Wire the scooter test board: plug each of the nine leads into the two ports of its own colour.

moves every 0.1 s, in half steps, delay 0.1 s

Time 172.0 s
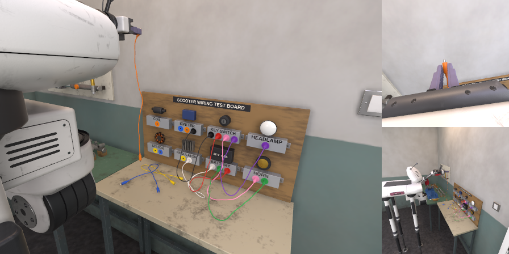C517 R449472463548503588588500452011e367525363

R561526455494500503500e508498514
R569528450495500504500e510494515
R570530448495500504500e516498528
R571530446494500503500e519494527
R573530447493500505500e526488531
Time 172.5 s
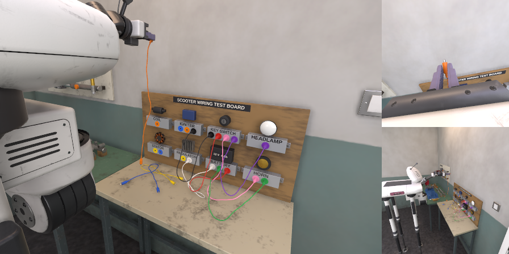C517 R467480449547509588588500453011e370523368

R573528447493500505500e533490543
R573528447493500505500e540496554
R570530448493500505500e548498561
R570530448494500503500e553496559
R566532451491500504500e559496558
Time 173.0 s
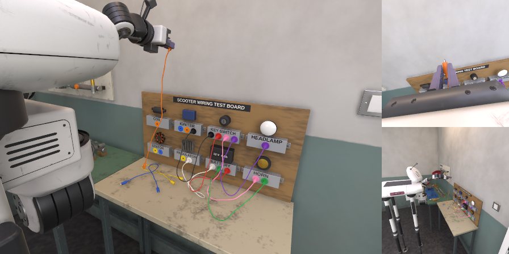C517 R485487436547516587588500453011e379521379

R560540456490500506500e562500557
R543556470486500508500e550512550
R523574484481500509500
R508596498476500514500
R500610507472500516500
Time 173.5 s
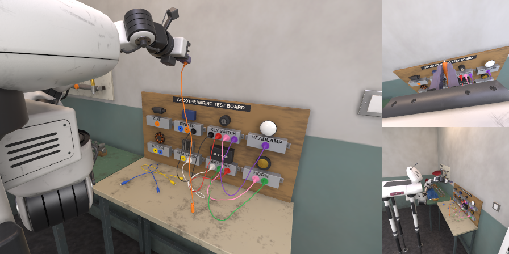C517 R499500426546529584588500452011e392523392

R491616523469500517500e489534510
R482614536470500515500e483542506
R473610547471500513500e482552508
R472606556473500514500e483552509
R475602559473500514500e490546508
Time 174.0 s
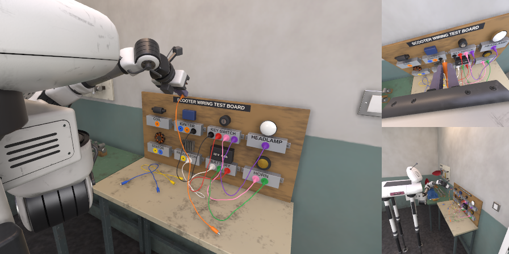C517 R496531433540556573588500452011e389534395

R481596561476500514500e497540510
R487586566479500513500e505538515
R492580574480500511500e515530518
R499574581481500509500e524528523
R505566586484500507500e533524526
